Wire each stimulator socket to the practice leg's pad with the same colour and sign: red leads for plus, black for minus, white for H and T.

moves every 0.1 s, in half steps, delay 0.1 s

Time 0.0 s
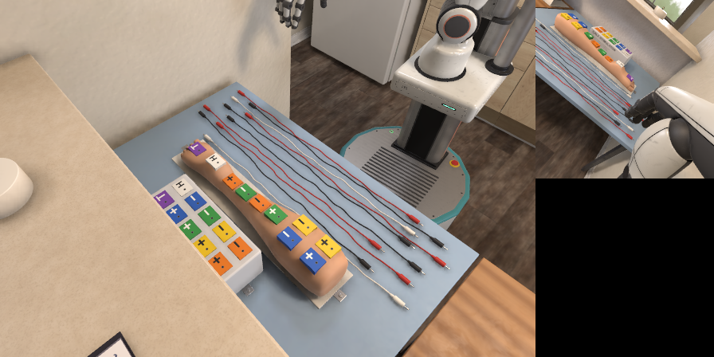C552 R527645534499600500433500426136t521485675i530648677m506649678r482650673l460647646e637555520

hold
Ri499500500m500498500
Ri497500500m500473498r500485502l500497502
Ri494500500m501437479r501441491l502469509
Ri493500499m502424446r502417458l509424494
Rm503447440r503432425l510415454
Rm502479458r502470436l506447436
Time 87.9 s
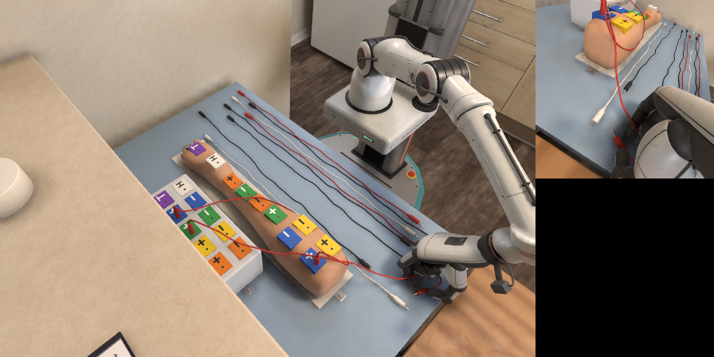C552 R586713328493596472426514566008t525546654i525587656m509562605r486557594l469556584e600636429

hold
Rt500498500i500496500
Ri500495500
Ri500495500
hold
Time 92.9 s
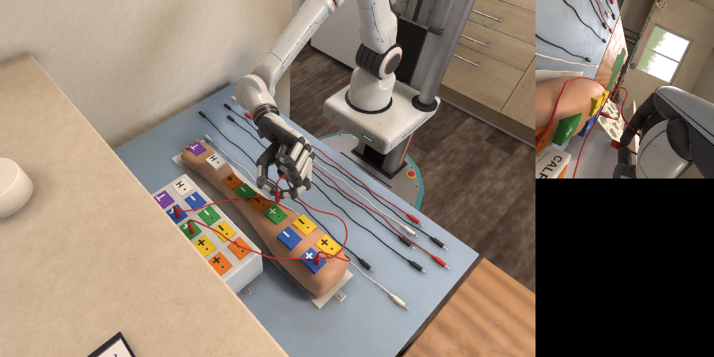C552 R500666364471526408595495468000t522550655i526575658m509563590r486561581l469559573e554590486

R502538501
R503516502t505522489i505479485
R501502503t505519491i504482488m500500499
R501498503t504514494i503486491m500500498r499501499l500501499
Rt503512495i502489493
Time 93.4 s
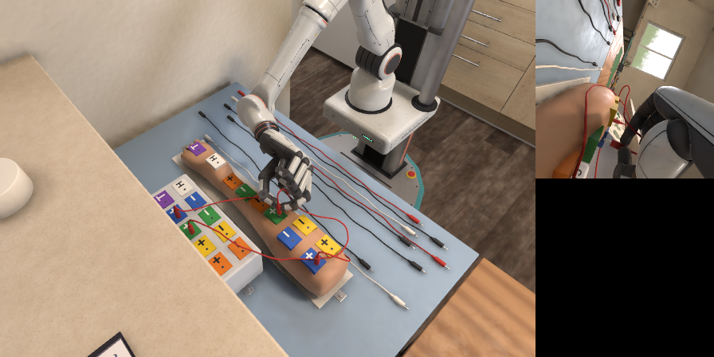C552 R500676364472524407594490469000t522550655i526575659m510564589r486561579l469559572e549593482

Rm499500500
Rt503512495m500500501l501499500
R502498501
R503498499
hold
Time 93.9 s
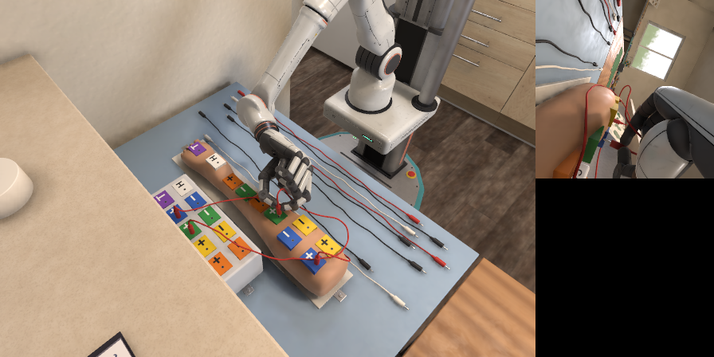C552 R500676364472524407594490469000t522550656i526575659m510564588r485562579l468560571e549593482

hold
hold
hold
Rr500500501
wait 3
R501502503502500501500
R501506503
R502508501
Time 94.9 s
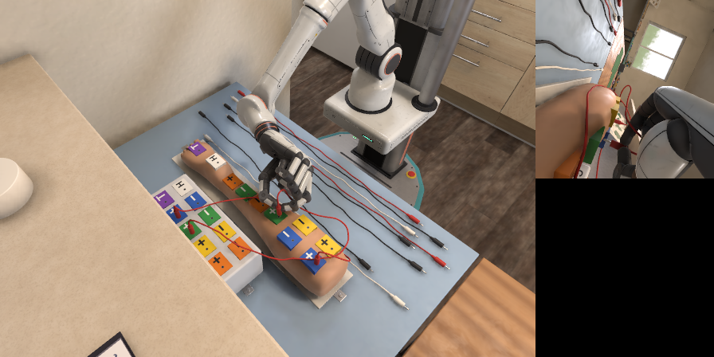C552 R500676364472525407594491469000t522550656i526575659m510564588r485562579l469559572e549593482

R502510501
hold
R501504503502500501500t504513494i503488492l500500501
Rt504515493i503486491
Rt504517492i503484489
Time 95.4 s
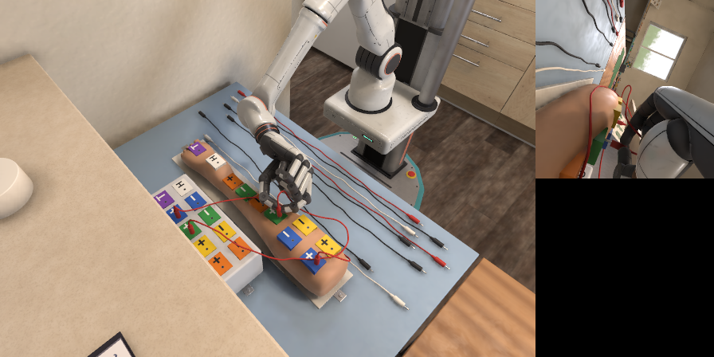C552 R500677363471525407595492469000t522550655i527575658m510564588r485562580l468559572e549594481

Rt504518491i502482488l501500500
Rt505520490i503481487
Rr500500499
hold
R503498502t505521489i505480486
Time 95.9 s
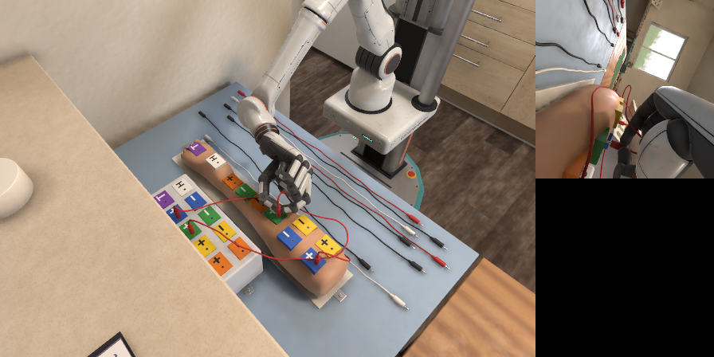C552 R500678364471525408595492468000t522550655i526575658m510564588r485562579l468559572e549594482

Rt505522489i505479486
hold
hold
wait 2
R502496501
R502490501
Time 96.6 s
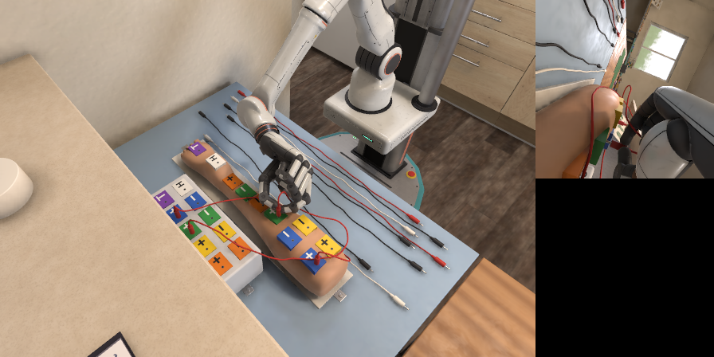C552 R500678364471525408595492468000t522550655i526575659m510564588r485562579l468559572e549594482

R503486502
R503488502t505520490i505480487
Rt504516493i504484490m500500499r500500499l500501499
Rt503511495i502489493
hold
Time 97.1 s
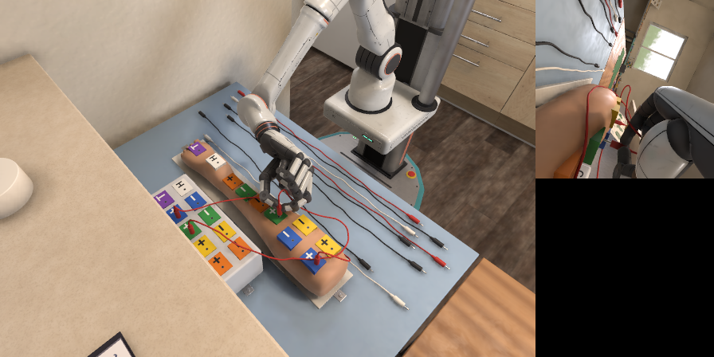C552 R501676364471526408595492468000t522551655i526575659m510564588r486562579l468560572e550593482

Rm500500501l501500501
hold
hold
hold
hold
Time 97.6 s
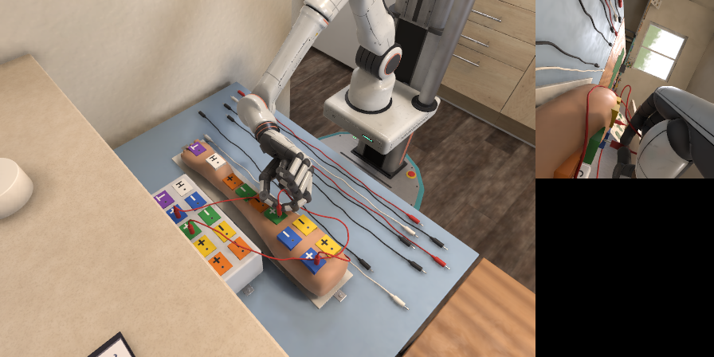C552 R501676364471525408595492469000t523550656i526575659m510564588r486562579l468560572e550593482

hold
hold
hold
hold
R502500501492500498500
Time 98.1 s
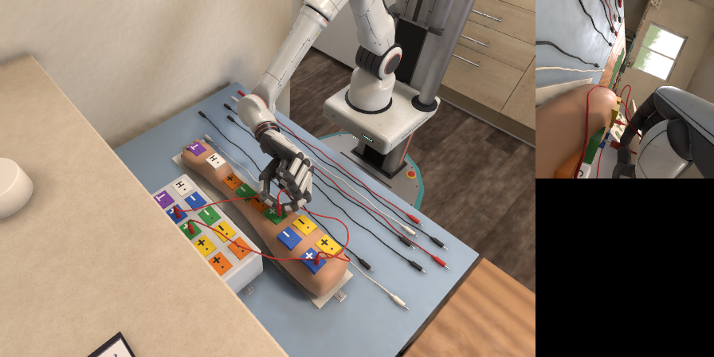C552 R500676364471525408595492468000t523550656i526575659m510564588r486562579l468560572e550593482

R500502500486500497500
R499504502488500498500t503513494i503488492l501499500
R501504503t503512495i503488493
R501504503
R501504503
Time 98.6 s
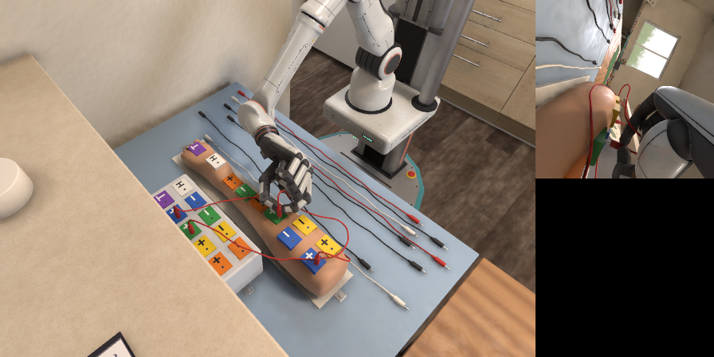C552 R500677363472519406594488469000t523550656i528575658m510564588r486562579l469559572e547595480

R501506503t503513494i500488492
Rt503515493i500486491
Rt504516492i502484490
Rt504518491i502482488
Rt504520490i503481487
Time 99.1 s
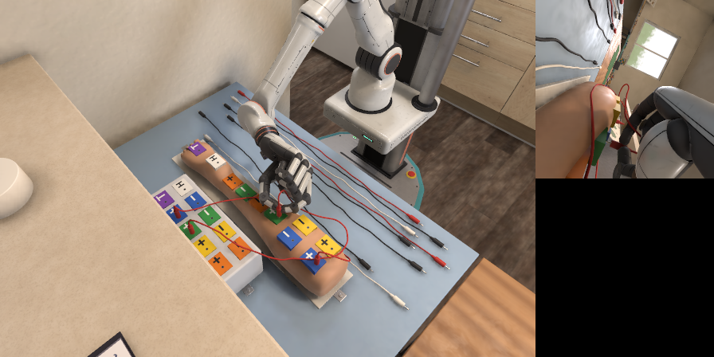C552 R500677364472519406594488469000t522551656i527575658m510564589r486562579l469559572e547595480

R502502501t505522489i505479486
hold
Ri504479485
hold
R502500501
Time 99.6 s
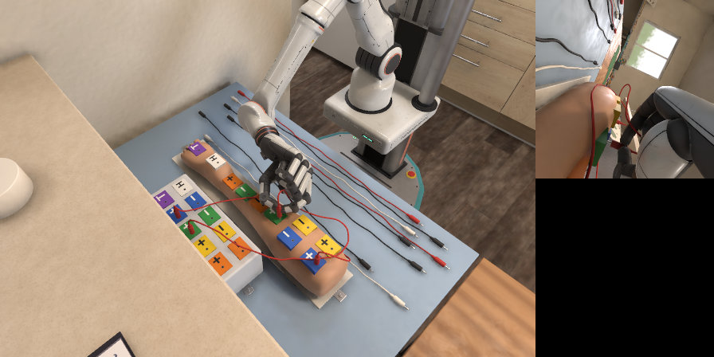C552 R500678363472519406594488469000t522551656i526575659m510564589r486562579l469559572e547595480

R502494501
R502488501
Rt504520490i504481487
Rt504515493i503485490m500500499l500501500
Rt503511495i502488493
hold
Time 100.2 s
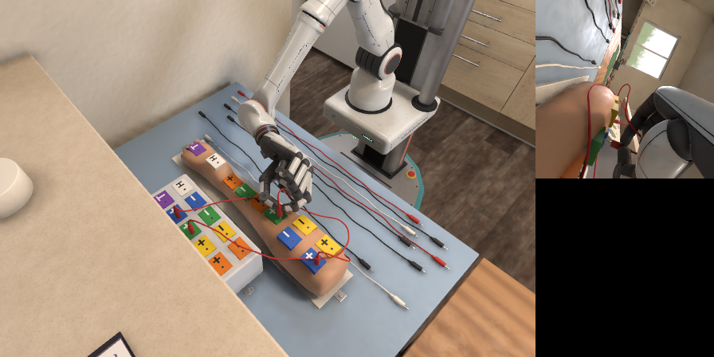C552 R501676363472519406594488469000t523551656i526575659m510564588r486562579l468559572e547595481

Rm500500501l501500500
hold
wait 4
R501496503509500500500
R501496503519500504500
R501496503522500506500t503513494i503488492l501499501
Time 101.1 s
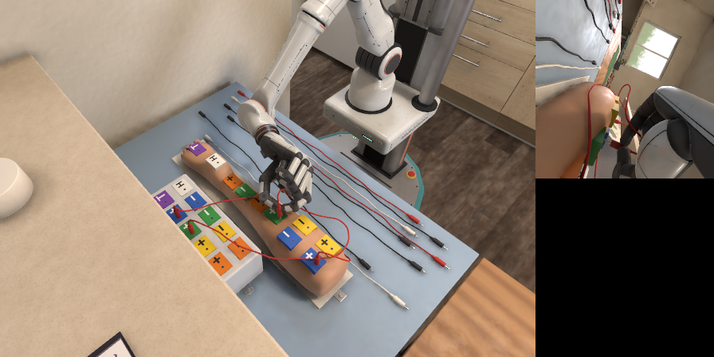C552 R501677363472521406594489469000t523550656i526575659m510564589r486562579l468560571e548594481

R503500504520500505500t502512495
R501500503512500502500i502488493
R501502503
R501504503
R501506503
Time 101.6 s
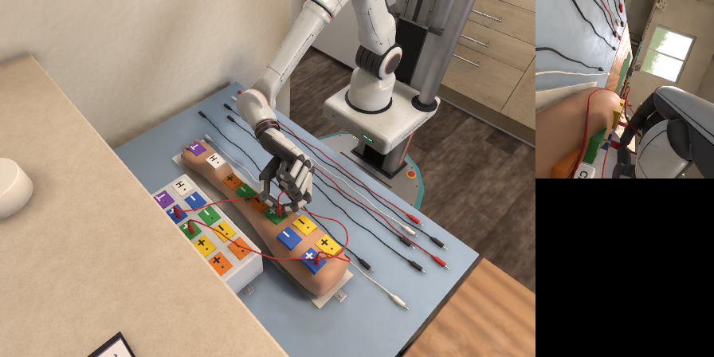C552 R501677364471533410595496468000t523550656i526575659m510564589r486562579l469559572e552592483

Rt503513494i503488492
Rt503515493i503486491
Rt504516492i503484490
Ri502485490
Ri502484490
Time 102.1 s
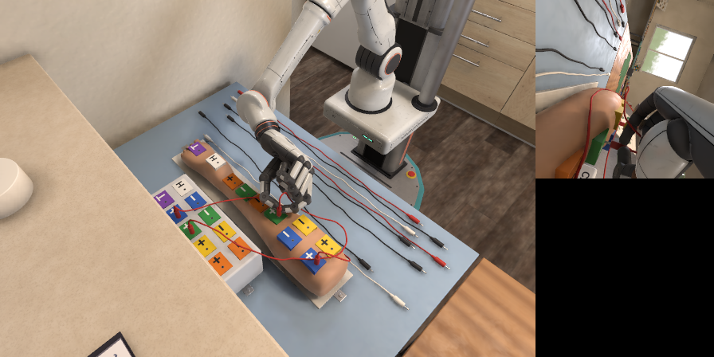C552 R500678364471533410595496468000t522551656i528575659m510564589r486562579l469559572e551592483

Rt504518491i504482488
Rt504520490i504481487
Rt505522488i505479485
hold
hold
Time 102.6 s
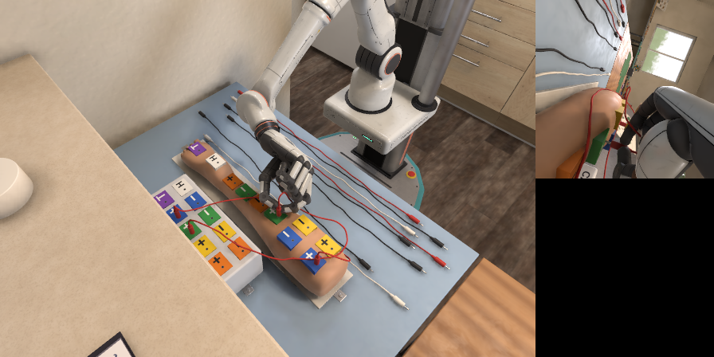C552 R500678364471533410595496468000t522551656i527575659m510564589r486562579l469559572e551592483

R501502503t505526486i505476483
R502506501t505527485i506475482
R503510502
R503512502
R501514503
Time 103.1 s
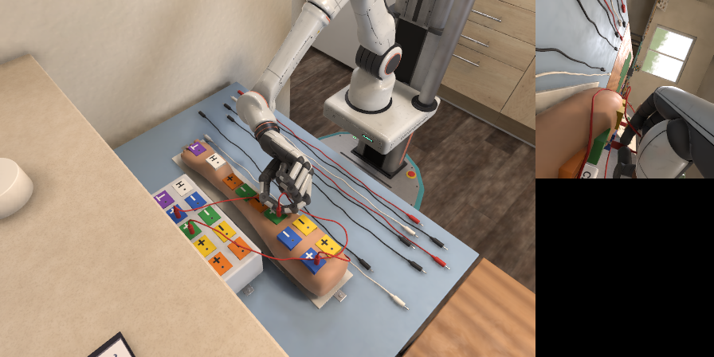C552 R500679364471533410595496468000t522551656i526575659m510564589r486562579l469559572e551593482

R501512503
R503514504
R503516502
R501520503
R501522503
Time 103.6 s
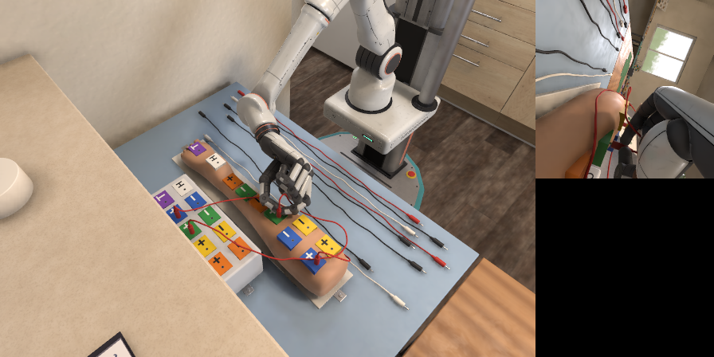C552 R500680364471532410595496468000t521551655i526575659m510564589r486562579l469559572e550593482

R501520503
hold
hold
R503508504
R503502504t507524487i506476483r500500501
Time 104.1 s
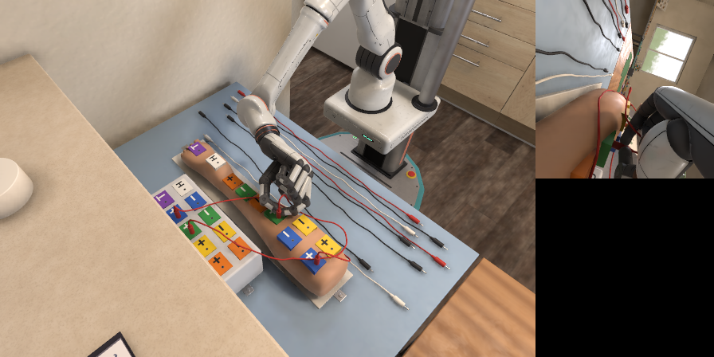C552 R500682364471532410595496468000t521551655i526575659m510564589r486562579l469559572e549593481

R501498503t506518490i504484487m499500503r500499502l501499502
R501492507t504505496i501500494m499498509r500497509l501497508
R498472531t503496500i499511498m500496512r500498509l501498507
R494450563500498500500t503494500i499512499m500499511r500498505l501498509
R477444593504492509500m500500507r500500503
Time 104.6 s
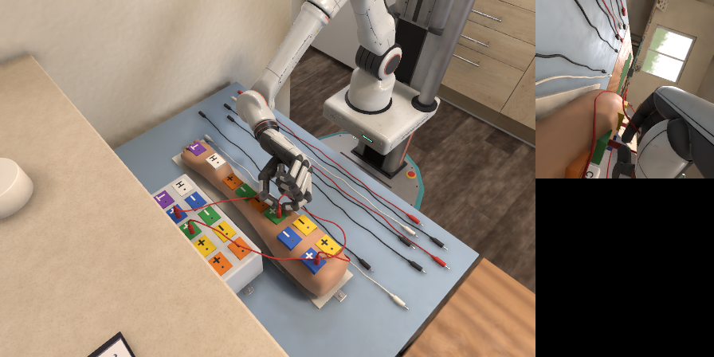C552 R500678368471533410595496468000t524550654i526582656m509561599r486559588l469556579e551592483

R456460602512486520500t500497500i499503500r500500503
R443474606517480528500m500500503r500500503l500500502
R438482610524476532500r500500503
R436488609529476530500r500499502
R434492610532478529500r500499502
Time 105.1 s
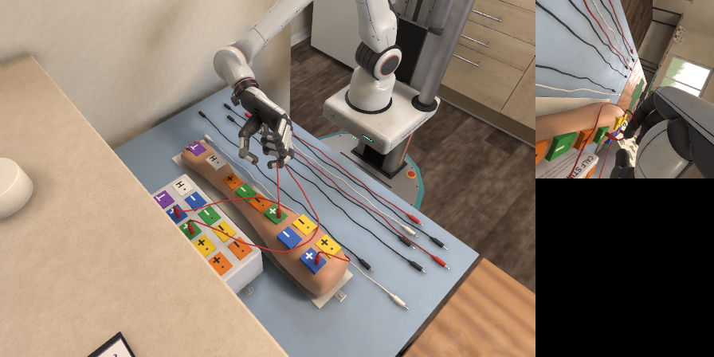C552 R488670395478539411597521485009t525546655i524591658m509562606r486558592l469555585e554588494

R433494611535478527500
R433500602539478524500i500498499
R431504601542480524500
R429506609546480521500i501493497
R427504624549480519500i502490495
